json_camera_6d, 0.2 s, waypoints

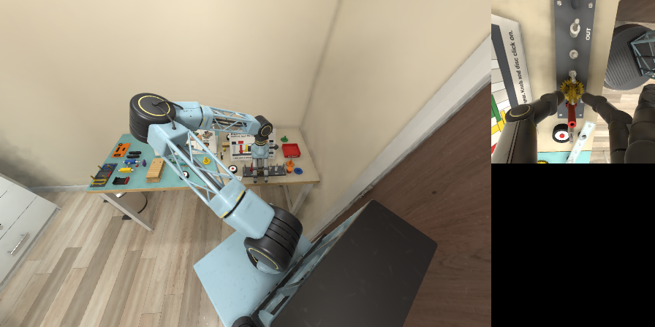R 77 11 988, 0 68 73, 4 73 -68, 30, tips 0 -28 176, 30 122 159, 0 25 178, -30 125 157. Base. Camera 1634, 0 -64 -77
{"arm": {"position": [0.077, 0.011, 0.988], "rotation": [0.999, -0.033, 0.028, 0.043, 0.733, -0.679], "gripper": 0.030, "thumb": [0.000, -0.028, 0.176], "index": [0.030, 0.122, 0.159], "middle": [0.000, 0.025, 0.178], "ring": [-0.030, 0.125, 0.157]}, "base": [0.000, 0.000, 0.000]}

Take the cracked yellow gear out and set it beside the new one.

{"arm": {"position": [0.077, 0.010, 0.988], "rotation": [0.999, -0.033, 0.028, 0.043, 0.733, -0.679], "gripper": 0.021, "thumb": [0.000, -0.024, 0.176], "index": [0.030, 0.124, 0.158], "middle": [0.000, 0.021, 0.178], "ring": [-0.030, 0.124, 0.157]}, "base": [0.000, 0.000, 0.001]}
